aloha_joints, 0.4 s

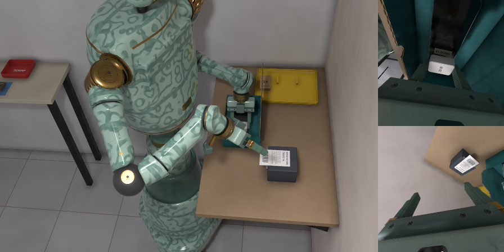R joints 56 43 -66 125 67 -82 28, 449 -89 332, 51 39 -76, -84 40 -36, 110. L joints -19 7 -2 112 54 -97 -34, 263 192 56, 13 -32 -94, 92 39 0, 55. Torso joints 497. Base. Camera 827 -889 1424, -41 53 -74, 85 52 -10
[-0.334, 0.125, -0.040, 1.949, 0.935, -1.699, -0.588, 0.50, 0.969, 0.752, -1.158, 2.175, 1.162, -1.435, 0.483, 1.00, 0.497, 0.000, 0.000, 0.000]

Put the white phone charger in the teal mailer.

[-0.329, 0.131, -0.050, 1.861, 0.896, -1.590, -0.658, 0.46, 0.969, 0.752, -1.158, 2.175, 1.162, -1.434, 0.482, 1.00, 0.497, 0.000, 0.000, 0.000]
